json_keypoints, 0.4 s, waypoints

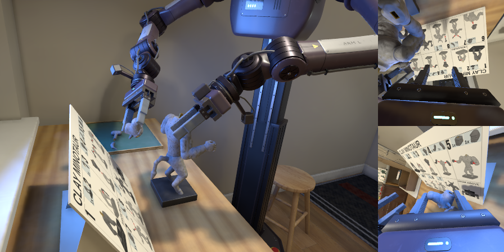R 580 -128 221, 64 44 -63, -3 -81 -59, 67. L 594 39 260, 61 -44 -66, 69 70 18, 56. Base. Camera 1006 368 474, -76 -55 -36, -61 79 8
{"right": {"points": [503.4, -180.7, 296.7, 581.5, -93.2, 246.4, 578.7, -163.4, 195.1]}, "left": {"points": [520.5, 91.8, 338.3, 620.5, 65.8, 266.3, 567.6, 12.4, 252.7]}, "base": [0.0, 0.0, 0.000]}

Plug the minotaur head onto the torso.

{"right": {"points": [546.0, -110.9, 308.2, 618.1, -15.0, 269.7, 609.7, -63.7, 210.2]}, "left": {"points": [521.1, 92.5, 338.6, 620.2, 65.6, 265.9, 567.9, 12.8, 253.2]}, "base": [-0.1, -0.1, 0.000]}
